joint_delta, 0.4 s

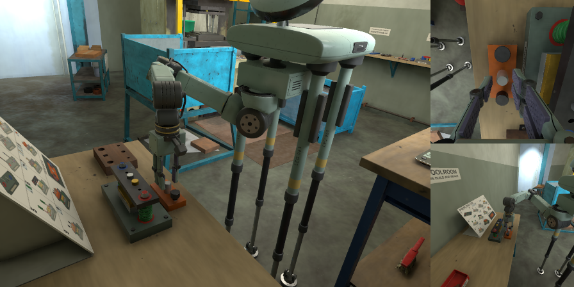R joints 71 107 -74 127 -67 92 -21, 585 -23 66, 0 0 -100, 98 -18 0, 34. Torso joints 614. Base. Camera 1000 522 523, -67 -60 -44, -69 72 7

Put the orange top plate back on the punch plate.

R499486471515471482506500 B500500500
